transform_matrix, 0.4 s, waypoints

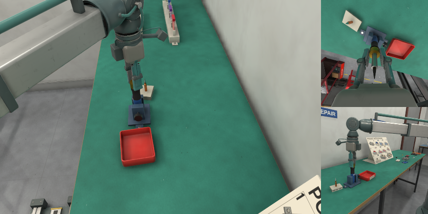R 767 -534 137, 0 0 -100, -91 -41 0, 27. Camera 149 -584 604, 73 -2 -68, -7 -100 -5
matrix: 0.414 -0.910 -0.001 0.767 -0.910 -0.414 0.003 -0.534 -0.003 -0.001 -1.000 0.137; gripper: 0.027

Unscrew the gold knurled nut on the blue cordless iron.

matrix: 0.656 -0.755 -0.001 0.767 -0.755 -0.656 0.002 -0.534 -0.003 -0.001 -1.000 0.137; gripper: 0.042
